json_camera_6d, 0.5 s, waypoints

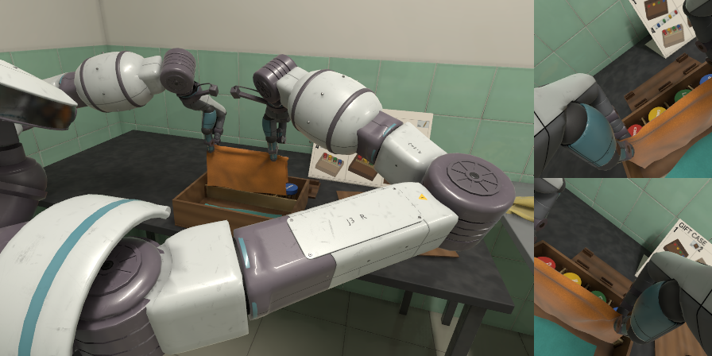R 20 -70 935, -3 91 41, 22 -39 89, 0, tips 21 49 153, 24 70 156, 9 56 79. L -162 -101 987, -3 91 41, -38 37 -85, 0, tips 22 -43 154, 25 -63 155, 9 -56 78. Base. Camera 1334, 3 -90 -43
{"right": {"position": [0.020, -0.070, 0.935], "rotation": [-0.974, -0.120, 0.191, 0.223, -0.394, 0.892], "gripper": 0.000, "thumb": [0.021, 0.049, 0.153], "index": [0.024, 0.070, 0.156], "middle": [0.009, 0.056, 0.079]}, "left": {"position": [-0.162, -0.101, 0.987], "rotation": [0.926, 0.181, -0.331, -0.376, 0.370, -0.849], "gripper": 0.000, "thumb": [0.022, -0.043, 0.154], "index": [0.025, -0.063, 0.155], "middle": [0.009, -0.056, 0.078]}, "base": [0.000, 0.000, 0.000]}

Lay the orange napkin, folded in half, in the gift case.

{"right": {"position": [0.027, -0.038, 0.963], "rotation": [-0.974, -0.118, 0.191, 0.222, -0.393, 0.892], "gripper": 0.000, "thumb": [0.022, 0.057, 0.150], "index": [0.025, 0.061, 0.152], "middle": [0.009, 0.056, 0.079]}, "left": {"position": [-0.155, -0.067, 1.015], "rotation": [0.926, 0.180, -0.332, -0.376, 0.372, -0.848], "gripper": 0.000, "thumb": [0.023, -0.055, 0.150], "index": [0.027, -0.052, 0.151], "middle": [0.009, -0.056, 0.078]}, "base": [0.000, 0.000, 0.000]}
